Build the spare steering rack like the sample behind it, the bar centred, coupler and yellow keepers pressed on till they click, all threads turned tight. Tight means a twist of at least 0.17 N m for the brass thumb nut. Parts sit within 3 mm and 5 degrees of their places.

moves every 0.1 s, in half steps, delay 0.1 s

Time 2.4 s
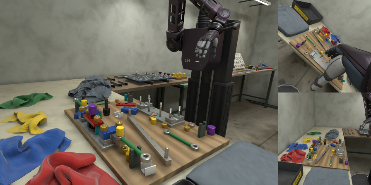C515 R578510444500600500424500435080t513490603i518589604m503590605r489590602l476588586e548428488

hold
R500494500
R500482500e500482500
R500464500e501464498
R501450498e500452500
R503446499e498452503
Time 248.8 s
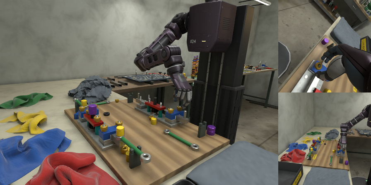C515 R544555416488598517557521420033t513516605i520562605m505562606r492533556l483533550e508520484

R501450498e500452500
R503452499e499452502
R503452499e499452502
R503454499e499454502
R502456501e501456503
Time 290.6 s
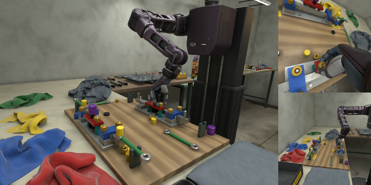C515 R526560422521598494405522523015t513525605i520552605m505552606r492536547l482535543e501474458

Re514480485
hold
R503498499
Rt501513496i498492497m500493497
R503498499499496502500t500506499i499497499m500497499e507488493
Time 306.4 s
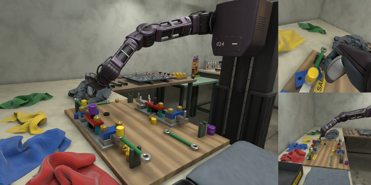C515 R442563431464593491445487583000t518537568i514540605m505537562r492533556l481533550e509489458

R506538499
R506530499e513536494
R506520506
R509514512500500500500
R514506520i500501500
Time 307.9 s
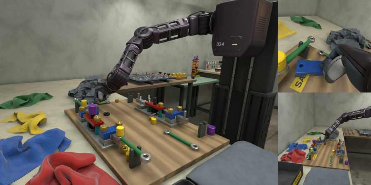C515 R451571444464593491446487583000t517537567i515538604m505537562r492533556l481533550e507491472

R513480517
R508464510i499505502
R505458503i499503501
R503468499i500501500
R503486499i500498499
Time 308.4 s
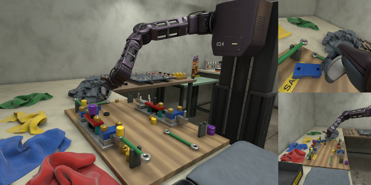C515 R453566448464593491446487583000t517537567i514543605m505537562r492533556l481533550e505485478

hold
Ri500498500
Ri500498499
Rt500500502i500501500m500500501
Rt499498515i499514504m500500510
Rt497484532i501533504m499510528
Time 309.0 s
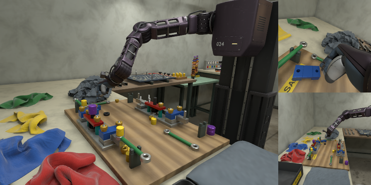C515 R453564448465593492446487583000t517537569i515540604m505537563r492533556l481533550e505485479

Rt496464534i504540501m499535539l501500500
Rt496456521i505532498m500547531
Rt498468506i505523496m501541515
Rt499483498m501524503
Rm501510500
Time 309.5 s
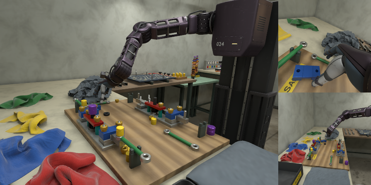C515 R453564448465593492446487583078t513494605i519586605m505583606r492533556l482532550e505485478

hold
R501498498501496498500t500512501i500491501m500492500
R495498492504486490500t500516501i500488501m500489500
R489500487507474481500t500515501i500489500m500489500
R485506482508466475500t500510500m500489500
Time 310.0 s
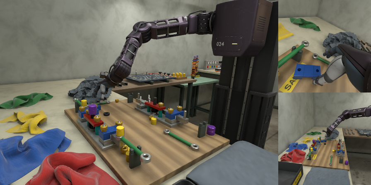C515 R452564447469595491440488579064t512503605i520578607m505580606r492533556l482533550e505484479

R486510480511462471500i500494499m500490500
R486512477514460473500t500505500i500501500m500499500r500500499
R486512477516462474500t500501500i500499500m500499500
R488512478515466479500t500502500i500499500m500498500
R492508483512474484500t501507499i500495500m500494499r500500499l500500499
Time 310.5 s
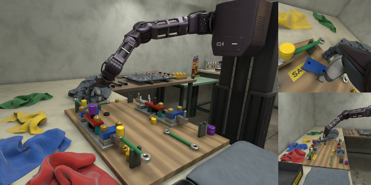C515 R449567442494600496417497556050t513511605i520574606m505573606r492533555l482532550e505485476

R498504492508486491500t500499500i500499500m500498500
R501500498502494497500i500497500m500499500r500500501l501500500
Rr500500501
hold
hold
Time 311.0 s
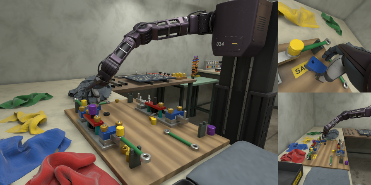C515 R448569441500600500412500548046t513510605i520569606m505569605r492533556l482532550e506486473

R503508499
R504524500502502501500
R504524500
R503512499
hold
hold
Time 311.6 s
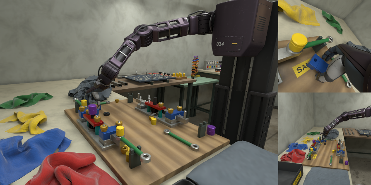C515 R448572441500600501413500549046t513510605i520569606m505569605r492533556l483532550e506489471

hold
hold
hold
R502496501
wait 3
Rt500505500i500495500m500495500
hold
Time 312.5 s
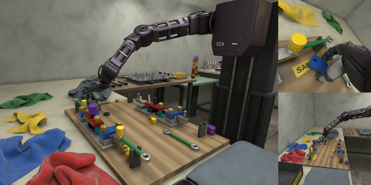C515 R448572441500600500413499549046t513510605i520569606m505569606r492533556l483532550e506489471

Rt500505500i500495500m500495500
Rt500504500i500494500m500495500
Rt500504500i500495500m500495500
Rt500504500i500494500m500495500
Rt500500499i500499500
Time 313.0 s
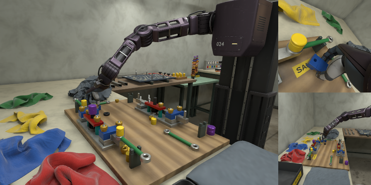C515 R448572441500600500413499549031t513516605i520560606m505560606r492533556l483532550e506489471

Rt500507499i500496499m500497499r500500499
Rt501517496i499493498m500494497r500500498l500500498
Rt502525493i499489497m500490496r500500497
R506492499500496500500
R513476501500484500500i499488497m500489496r500500498l501500498
R529462506500466500500t502522494r500500498e492468570
R549458511500440500500r500500498l501501498
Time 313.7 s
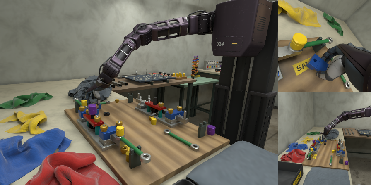C515 R449570441500600501409499542028t513518604i520559605m506559605r492533552l483533547e506487473

R567464513500420500500
R576468514498410499500r500500498l500500498e516476620
R579470513498406499500
R577470512500406500500
R577470512500404500500r500501498l500501499e533482591
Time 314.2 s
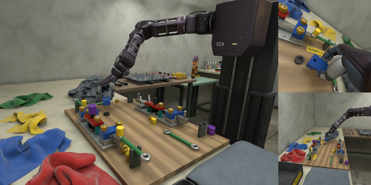C515 R466562444500600500403500475029t513518604i520559605m506559605r492533550l482533544e508480500

R579470513500402500500e538486587
R574470513500406500500e536490571
R568474511500416500500
R560476509498426499500
R554480507498432499500
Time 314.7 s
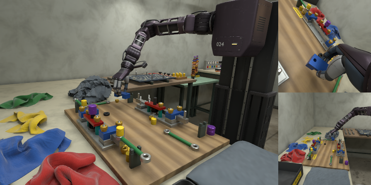C515 R483555448499600500448500415029t513518604i520559605m506559605r492534548l482534544e516476519

R550480507500436500500t503523493r500501499l500501499e510486518
R547482508500438500500
R554478507501434498500
R563476508501422498500
R571474511500412500500r499501499
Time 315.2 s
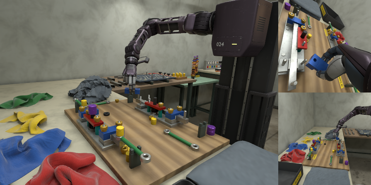C515 R496550450499600500500500400028t513518604i520559605m506559605r492535547l482535543e519473524

R573482512498410499500e503512502
R562496510499422497500e495512490
R541522506501450498500
R521534501501476498500
R507526500
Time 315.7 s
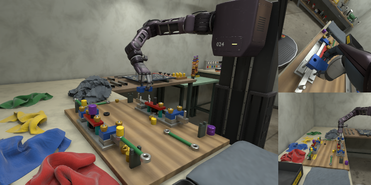C515 R509550452500600499557499418028t513518604i520559605m506559605r491536547l482535543e519475523

R503508499
R503500499
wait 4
R501500498
hold
hold
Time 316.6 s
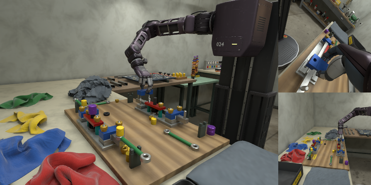C515 R510553452500600499558499419028t513518604i520559605m506559605r491536547l482535543e518476522

R501498498
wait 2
R501502498502498501500
R501504498503498499500
R501506498504500498500
R501506498
R503508499
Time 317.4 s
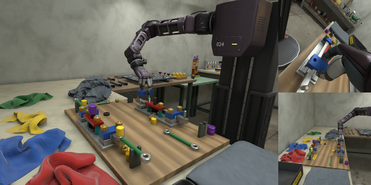C515 R509554452501600501559500419028t513518604i520559605m506559605r491536547l482535543e517476521

R503506499
R503506499
R501506498t503522494
hold
hold
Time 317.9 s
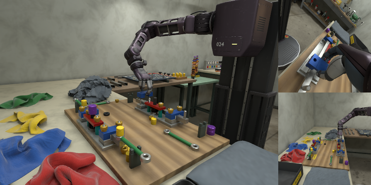C515 R510556452501600501559500419028t513518604i520559605m506559605r491536547l482535543e516477520

hold
R503520499
R503540499
R503546499
R501536498
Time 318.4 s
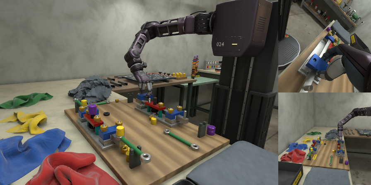C515 R510560452501600501559500419028t514518604i520559605m506559605r491536547l482535543e516479518

R500520500
R500508500
hold
hold
Rt502517496i499491498m499492498
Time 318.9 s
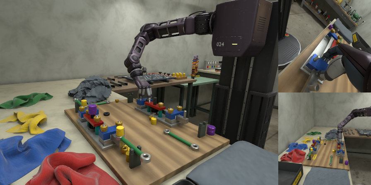C515 R509565452501600501559500419029t514518604i521559605m506559605r491536547l482535543e515481516

Rt501506499i500497499m500497499
Rt500499500i500501500m500501500
Rt500497500i500503500m500503500
Rt500495500i500505500m500505500
Rt500495500i499506500m500505500r500500503l500499503
Rt499497500i499504500m500504500r500499503
Rt499500500i499501500r500498506l500498505
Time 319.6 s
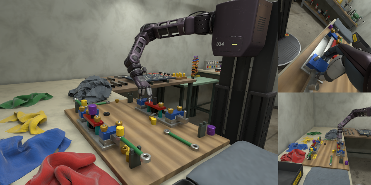C515 R509565452501600501559500419040t514512604i520566605m506565605r491535548l482534544e515481517

Rr500500504l500500503
Rr500500503l500500503
R503496499r500500502
R503474499r500500502
R500452500m499499500l501500501
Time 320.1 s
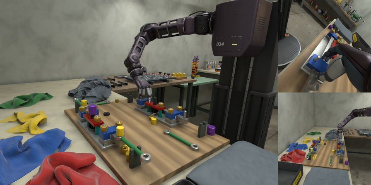C515 R509564452501600501559500419041t513513604i520566605m506566605r491534554l481534549e515481517

R484438511500504500500r500500501
R461444525499508502500
R432482545499514502500r500499501l500499501e512492519
R412524559500518500500e498504496
R403550567500520500500
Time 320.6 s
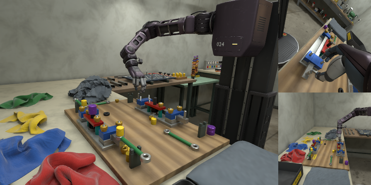C515 R500555459501600500553500415040t513513604i520566605m505565605r491534555l482533550e518477522

R401554566499520502500
R405552564501518503500
R411546561501518503500
R432536545501514503500
R452526532501510503500e493542472
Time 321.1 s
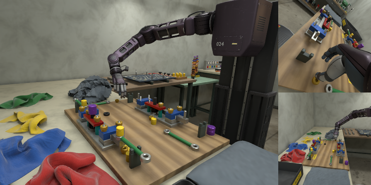C515 R475568476500600500538499407040t513513604i520566605m505565605r491534556l482533550e514486514

R477514514
R494506506
hold
hold
R503516499500502500500t500503500i500499500m500499500
R503530499t500508499i500496499m500496499r500500498l501500499
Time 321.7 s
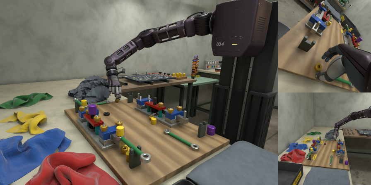C515 R472570478500600500536500407040t513513604i520566605m505565605r491534556l482533550e514489512

R504526498t500503500i500498500m500499500r500500499l501500500
Rt500507499i500496500m500496500r500500499l500500499e504516498
Rt500501500i500499500m500499500r500500501l500501500
Rt500507499i500496499m500496499r500500499l500501499
Rt500497500i500501500m500501500r500500501l500500501
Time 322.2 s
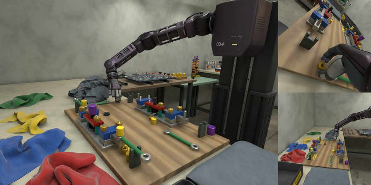C515 R472574478500600500536500407029t513520604i520562605m505562605r491534555l482533549e515493511

R503500499t500502501i500496501m500496501
Rt500502501i500497501
R503498499t500503500i500495500m500496500
Rt500505500i500494500m500495500
Ri500494500m500495500
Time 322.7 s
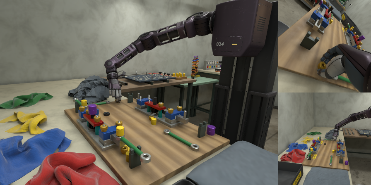C515 R472574478500600500535500406022t513523604i520557606m505557605r492533556l482533550e515493511

Ri500494500m500495500
Rt500499500i500499500m500494500
Rt500505499i500497499m500498499
Rt501512497i499495498m500497498r500500498l501500498
Rt501516495i499493497m500497497
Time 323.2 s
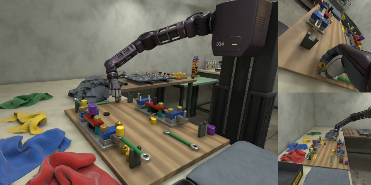C515 R472574478500600500535500406016t513524605i520552606m505552606r492533556l482533550e515493511

R510492492500498500500t501512496i499495498r500500497
R525478478500494500500i499493498m500495498l501500498
R547460458500490500500m500494498r500500498
R570446440500484500500t501511497r500500498l501500498
R585438426500480500500r500500498l500500498
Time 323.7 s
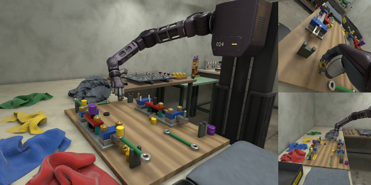C515 R478569472500600500540500408014t512526604i520552605m505553605r492533552l483533547e515490514

R592436418500478500500t502513496i499492498m500494498r500500498l500500498
R592436418500480500500t502515496r500500498l500500498
R589440421500480500500t502516495m500493497r500500498
R573456434499482497500i498492497r500501498l500501498
R552486454499488497500i498491497
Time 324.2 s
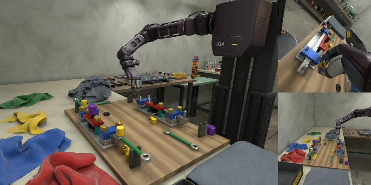C515 R499554453499600500555501417014t513526604i521552606m505553605r492533549l482533544e517482520

R530506474499494497500
R515508488
Rt503515495r500501499l500501500
hold
hold
